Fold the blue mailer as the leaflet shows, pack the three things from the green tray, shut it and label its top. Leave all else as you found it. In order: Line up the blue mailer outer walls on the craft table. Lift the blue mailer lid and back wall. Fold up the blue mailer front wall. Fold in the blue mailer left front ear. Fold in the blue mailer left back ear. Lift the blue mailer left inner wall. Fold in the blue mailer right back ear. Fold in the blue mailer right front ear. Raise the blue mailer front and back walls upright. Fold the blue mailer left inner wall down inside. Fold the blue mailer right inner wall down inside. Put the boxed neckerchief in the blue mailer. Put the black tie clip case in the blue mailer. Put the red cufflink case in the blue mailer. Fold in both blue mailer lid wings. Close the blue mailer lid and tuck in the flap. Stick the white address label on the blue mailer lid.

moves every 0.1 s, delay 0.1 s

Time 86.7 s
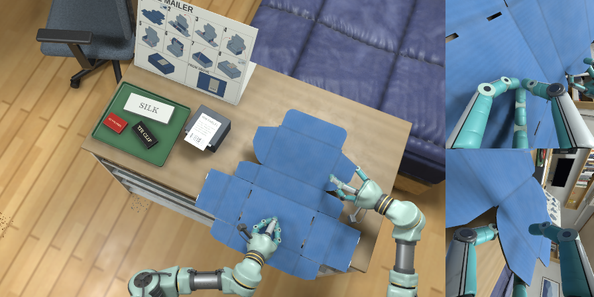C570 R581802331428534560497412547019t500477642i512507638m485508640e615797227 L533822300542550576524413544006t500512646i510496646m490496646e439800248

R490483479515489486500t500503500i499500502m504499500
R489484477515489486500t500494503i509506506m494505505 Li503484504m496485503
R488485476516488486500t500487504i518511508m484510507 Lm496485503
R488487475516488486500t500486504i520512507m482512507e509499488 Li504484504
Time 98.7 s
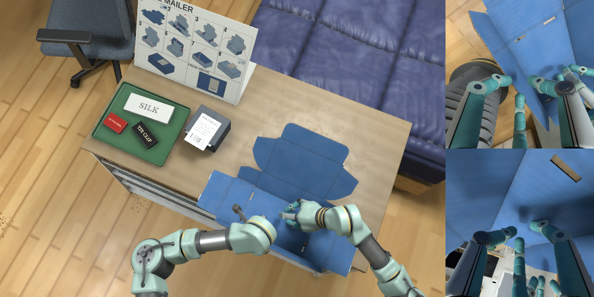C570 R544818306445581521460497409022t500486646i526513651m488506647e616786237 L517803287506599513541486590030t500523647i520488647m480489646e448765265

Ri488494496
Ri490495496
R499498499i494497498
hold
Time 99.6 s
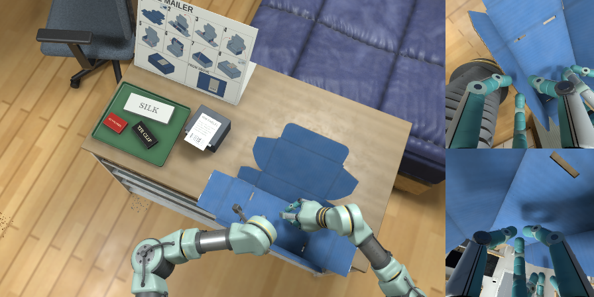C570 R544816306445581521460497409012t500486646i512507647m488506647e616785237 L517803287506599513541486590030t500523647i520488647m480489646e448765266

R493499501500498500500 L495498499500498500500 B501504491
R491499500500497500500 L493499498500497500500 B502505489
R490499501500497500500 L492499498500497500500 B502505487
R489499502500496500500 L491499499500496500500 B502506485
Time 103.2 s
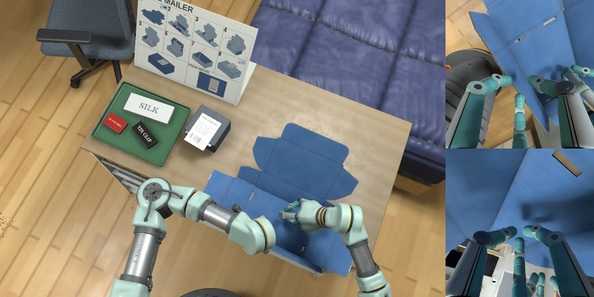C570 R544816306445581521460497408012t500486646i512507647m488506647e594780226 L517803287506599513541485590031t500523647i520488647m480489646e449757304

hold
L499498499
hold
hold
hold
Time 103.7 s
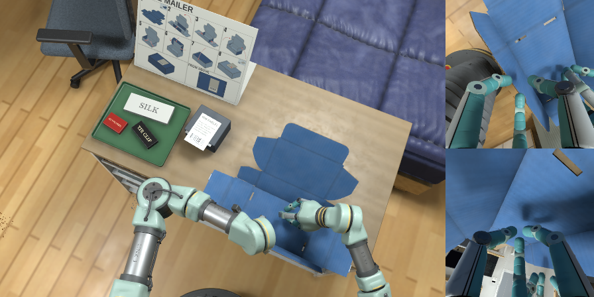C570 R544816306445581521460497408012t500486646i512507647m488506647e594780226 L517803287506599513541486590031t500523647i520488647m480489646e449757304

R499510499 L481497501499504494500t500499500i499501500m501500500
R499520499 L463495503498507487500m501500500
R499523499 L451495506497510482500t500496499i495503498m505503498
R498517499 L451494509497511480500t500498500i498501500m502501500e418544485
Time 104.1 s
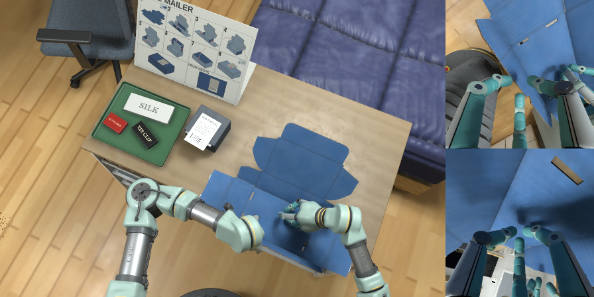C570 R544820306445581521460497408012t500486646i512507647m488506647e593782226 L510802288515598511544483588029t500522647i519489647m481489646e441760304

R499509499 L456496510498511480500t500495498i494503498m505503498
L460499511498511480500t500499501i500500501m501500501
Ri506501503 L463504511499511480500t500496499i495503498m505503498
Ri508502503 L464509511500510480500t500499501i500500501m500500501
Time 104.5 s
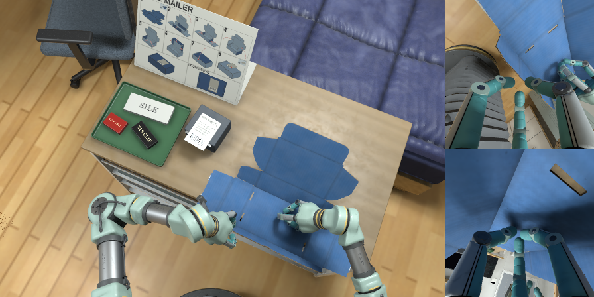C570 R543823306445581521460497408008t500486646i507506644m488506647e592783225 L496801291539592505550475583020t500519646i515491646m484491646e414775298

Ri509502504 L464517507501510480500t500496498i495503498m504503498
Ri510502505 L465525503502509480500t500499501i500500502m499500502e434531442
Ri511502505 L471535498502509480500t500497499i497502499m503502499e442530438
Ri512502505 L479541495503509480500t500490496i488507493m512507494
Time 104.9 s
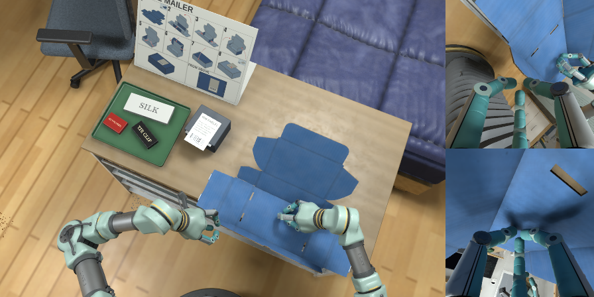C570 R543823306445581521460497408008t500486646i507506644m488506647e592784225 L483809293562579499552460576014t500515646i513493646m487492646e385790276

Ri513502505 L495538496503508481500t500499500i499501500m501500500
Ri514503506 L511530499503507483500t500495498i493504497m507504497
Ri515503506 L516517501502504488500t500504503i505497504m496497504
Ri516503506 L512508500t500498500i498501499m503501499
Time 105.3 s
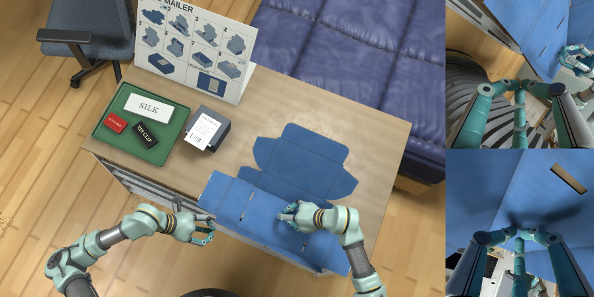C570 R543823306445581521460497408008t500486646i507506644m488506647e592784225 L484819292575566496549449571002t500510644i507496643m493496643e380798263

Ri517504506 Lt500504502i505497503m496497503
Ri518504506
Ri519504507
Ri520504507 L500499499t500501501
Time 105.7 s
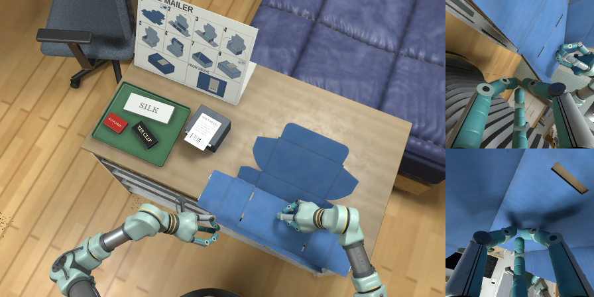C570 R543823306445581521460497408009t500486646i508506645m488506647e592783226 L486820292577563495547447570010t500514646i511494646m489493646e382802261

Ri520504507
Ri521504507
Ri522505507 L501499499
hold
Ri523505506
hold
Ri524505507
hold
Ri524506507
R501507498i525506507 L503497505499501502500
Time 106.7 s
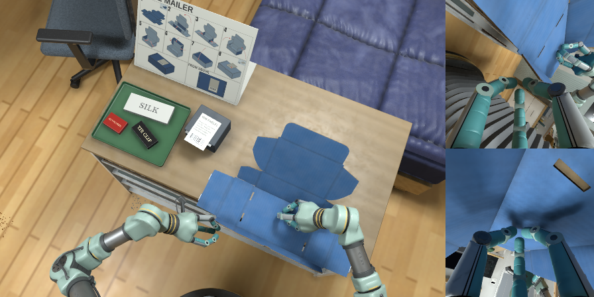C570 R543822306445581521460497408010t500486646i510506646m488506647e592783226 L486820292577563495548447570011t500514647i512493647m488493647e382802261

R501508498 L508493517498502504500
Ri525506507 L514491528496502507500
Ri526506507 L519491534494503510500
L525493533493504513500
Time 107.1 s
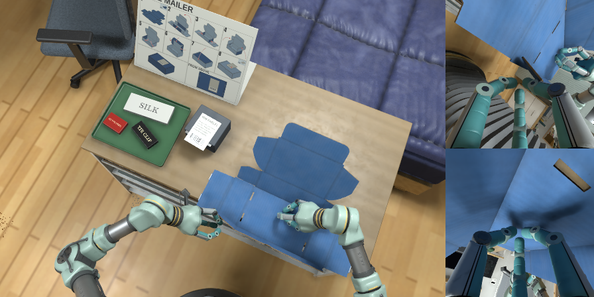C570 R543822306445581521460497408010t500486646i510506646m488506647e592783226 L488819298574567492551452571011t500514647i512493647m488493647e386800267

Ri527506507 L530494530492504514500
L534496524492505515500t500501500
Ri528507507 L538497519492504514500
L540498511492505515500
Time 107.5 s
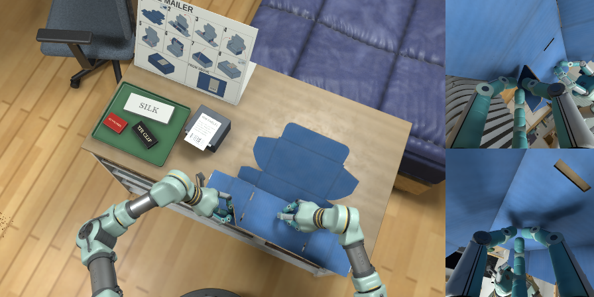C570 R543822306445581521460497408010t500486646i510506646m488506647e592783226 L499818308560577480563470572011t500513646i512493647m488493647e406792287

Ri529507507 L540498501491504515500
L538500489491505515500t500502501
Ri530507507 L533501478491505515500
L526504469491505515500t500499500m498501500
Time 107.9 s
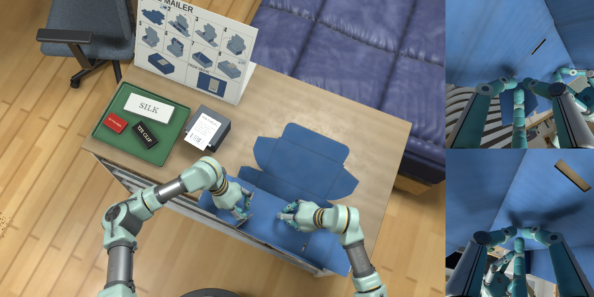C570 R543822306445581521460497408010t500486646i510507646m488506647e592783226 L510818307547583469570487570012t500514647i512493647m489492647e420787294

Ri531507507 L519505464491504514500t500499500m498501500
L512506467492503512500
Ri532507507
L503493493498501503500m498499501
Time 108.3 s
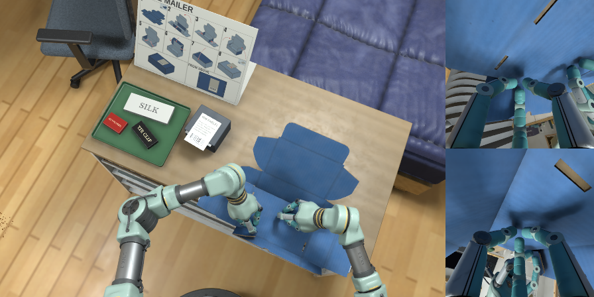C570 R543822306445581521460497408010t500486646i510507646m488506647e592783226 L516820296532586459574505567011t500514647i512493647m489494646e432783297

L501476504m498499501
Ri533508507 L501460510
L501451514
Ri533508507 L498455521501498500500
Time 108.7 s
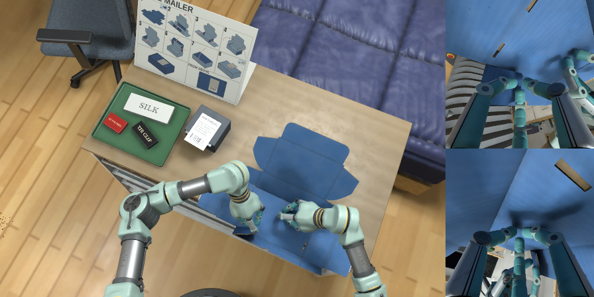C570 R543822306445581521460497408010t500486646i510507646m488506647e592783226 L517812297530586458574507567012t500514647i512493647m487494647e434778299

Ri534508507 L493470535503495501500m500499500
L486486548504491501500e497487504
L481499556506487502500m501500500
Ri534508507 L477507558507485501500
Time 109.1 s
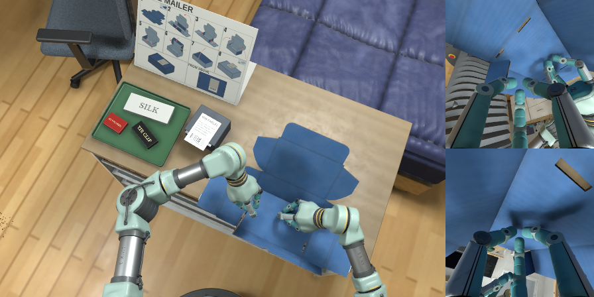C570 R543822306445581521460497408010t500486646i511507646m488506647e592783226 L514802310532587463569505572012t500514647i512493647m487493647e434769303

Ri535508507 L475511557508483501500
L474514556508482500500
L475516555508481500500
Ri535508507 L478518553508480499500
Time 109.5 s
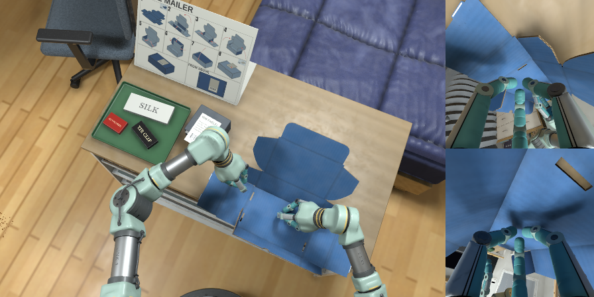C570 R543822306445581521460497408011t500486646i511507646m488506647e592783226 L506806330537590477554499584012t500514647i512493647m488493647e430769302

L484520549508480498500
Ri536508507 L494521542508481498500
L506521530507483497500
L518517516505487498500
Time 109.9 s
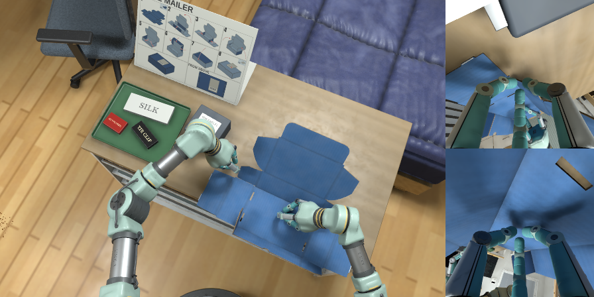C570 R543822306445581521460497408011t500486646i511507646m488506647e592783226 L501813347542590494533491594012t500514647i512493647m488493647e428773301

Ri536509506 L527512500
L526504489502497499500
L516497479
L503494472m489495505
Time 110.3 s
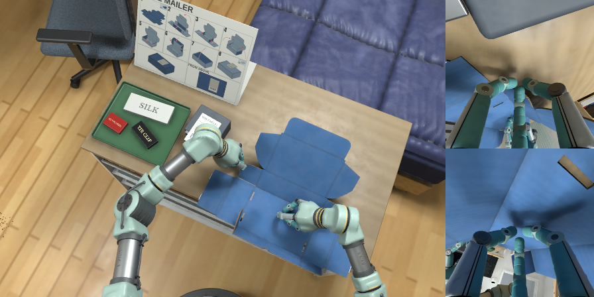C570 R543822306445581521461497408012t500486646i513507647m488506647e593783226 L508817348544590502524486596003t500514647i512493647m500500640e431777300

Ri534508506 L492495467500501498500m484491508
L487498466m493496503
L490502462499501498500t500495498m499499500
L498505460498501498500t500492497m502501500
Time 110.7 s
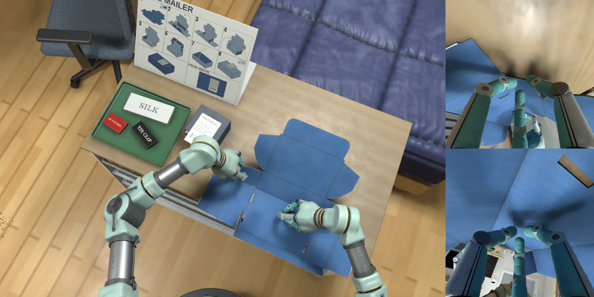C570 R543821306445581521460497408013t500486646i514510647m488506647e593783226 L505814338546589504523484596019t500523650i512493647m486492647e421779298

R500512499i532505506 L508507459t500488496
Ri531503506 L518510459497502499500t500484495m501501500
Ri529501506 L529511460496503499500t500480493
L537512463t500478492
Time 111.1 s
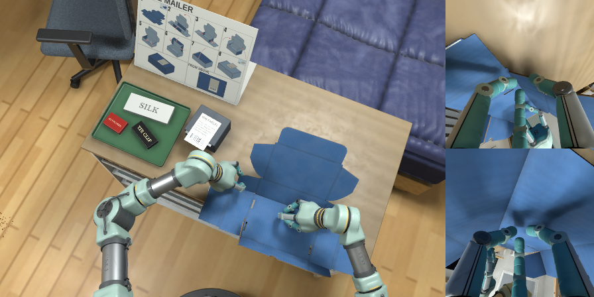C570 R544821306445581521460497408015t500486646i516511648m488506647e593782226 L506814329548587506521482596019t500525649i512493647m487493647e417781296

Ri527500505 L544511467495504498500t500477492
Ri526499505 L547510473496504498500t500479493
Ri525499505 L548511478496504498500t500482493
Ri524498505 L548513485496504498500t500484494
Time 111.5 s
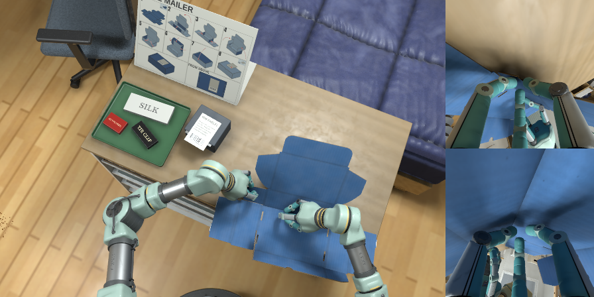C570 R544821306445581520460496408015t500486646i516510648m488506647e593782226 L516814324550586506520482596012t500514646i512492647m487493647e423782297

L547517493
Ri523499506 L537519498497503499500
L522512498
L508499495499502499500t500490495
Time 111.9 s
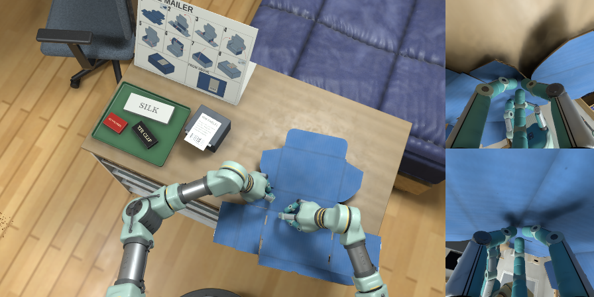C570 R544822306445581521460496408011t500486646i512506647m488506647e593783226 L531819322552586501523485596004t500502642i511493646m487493647e437785296

L495477494t500508503
Ri527503506 L488462491t500512505i501500500
Ri527504506 L485452488t500511505e487477510
L486458489
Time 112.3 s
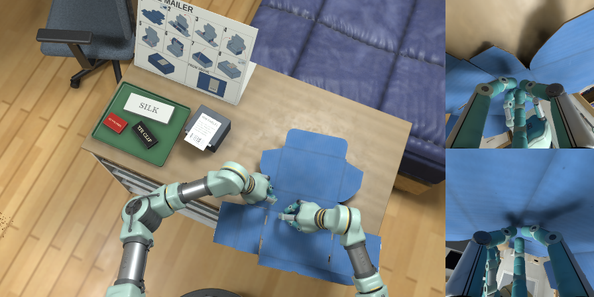C570 R544822305445581521460497408011t500486646i512505647m488506647e593783225 L529811321552585502523484596010t500510645i512493647m487493647e435782298

Ri527505506 L491473493t500502501
L496488497
Ri526505506
Ri526506506
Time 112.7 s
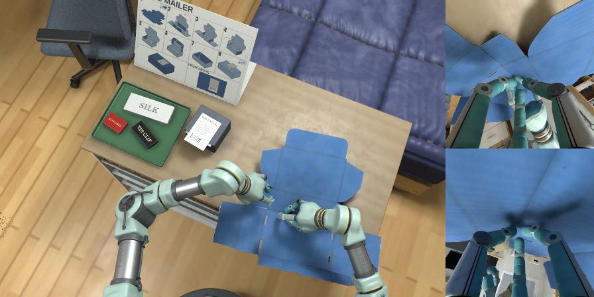C570 R544822306445581521460497408011t500486646i512505647m488506647e593783226 L526802318552585501523484596012t500514647i512493647m487493647e432777300

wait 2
Ri526506506
Ri526507506
L499500501
Ri526507506
Ri526507506
hold
Ri526508506
hold
R497509499 L498500498t500501500m500499500
R497501499 L488503483500506499500
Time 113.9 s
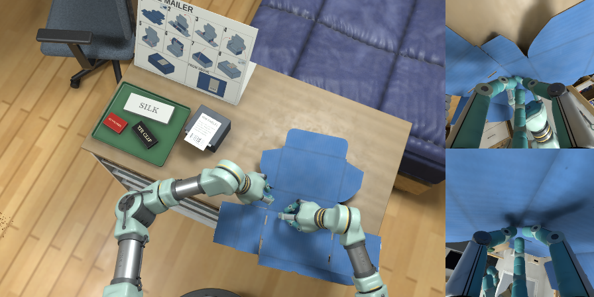C570 R544822306445581521460497408011t500486646i512506646m488506647e593783226 L526803318552585501524484596012t500514647i512493647m487493647e432777300

R498492498 L475508465501512497500t500502500i502499500m499499500
R510485491 L464511451502518496500
R526482482i521508505 L459511445502520495500t500503500i502499500m498499500
R544484474i514506503 L459512443502521494500i502499500m498499500
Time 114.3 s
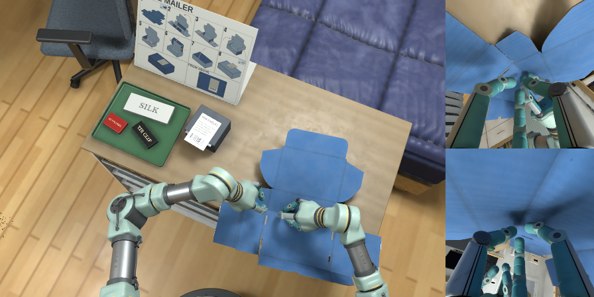C570 R544820306445581521461497408018t500486646i522508649m488506647e594782226 L519805310554584496533483593015t500515647i513492647m487492647e423780298

R555487471i505501501 L459515444502522494500t500502500i502499500m497499500e452522475
R560492470i487497498 L459520447503522493500t500502500i502499500m497499500
R561496470i480494495 L460524450503522492500t500502500i502499500m498499500
R560501470i481495495 L464527457503521491500t500503500i503498500m498498500
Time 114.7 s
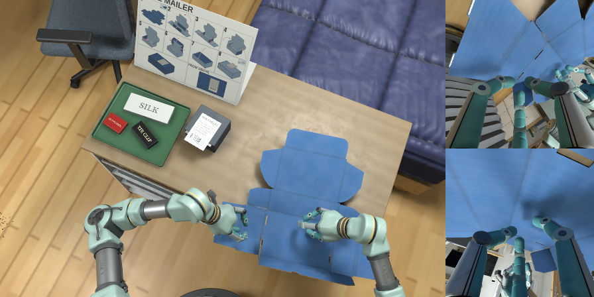C570 R561815297445581521460497408025t500486646i532512652m488506647e604778216 L506810291558580485554477581020t500518647i516491647m484491647e406787290

R559504470 L472528465503520490500
R554508471 L482521478503515493500
R547511474e511499479
R531514482
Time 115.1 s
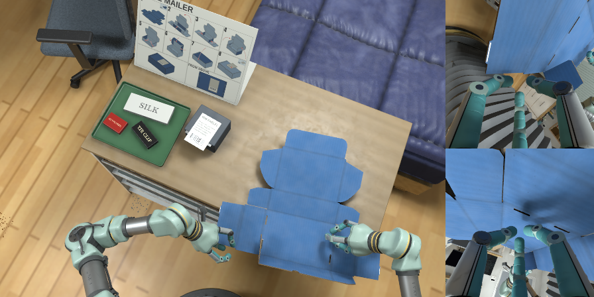C570 R581817287445581521460497408012t500486646i514508647m488506647e611775204 L495819278561575474568467566026t500521647i518489647m482489647e393793279

R516515491
R504512497
R500509500
L499499499
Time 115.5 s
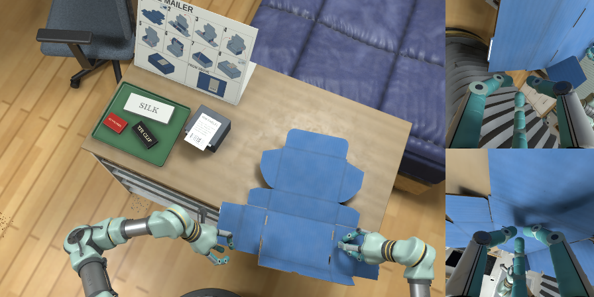C570 R589822283445581521460496408012t500486646i512507647m488506647e613776201 L495820277561574473569466564026t500521647i518489647m482489647e392794278

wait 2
Ri505500502
hold
Ri506500502
Ri507500503 L500501500
Ri508500503 L501505500
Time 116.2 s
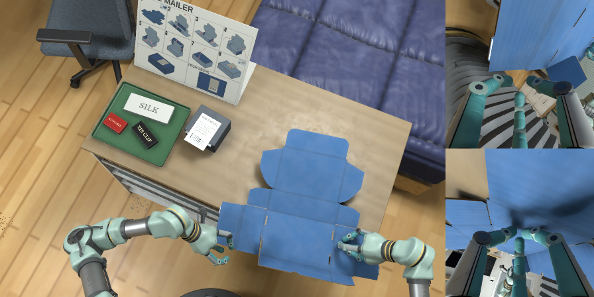C570 R589823283445581521460497408009t500486646i509507645m488506647e612776201 L495820277561575473569466564026t500521647i519489647m482489647e392794278

L501507501
Ri509500503 L502506504
L502502508
Ri510500504 L502500511
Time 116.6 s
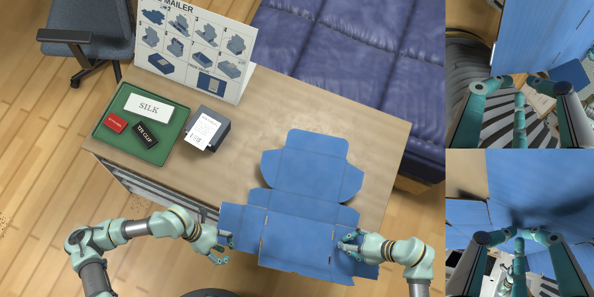C570 R589822283445581521460497408010t500486646i509507645m488506647e612776201 L495822278561575473569466564026t500521647i519489647m482489647e393795278

Ri510500504 L501499514
Ri511500504 L501499517i500501500
L501499521
Ri512501504 L502498524
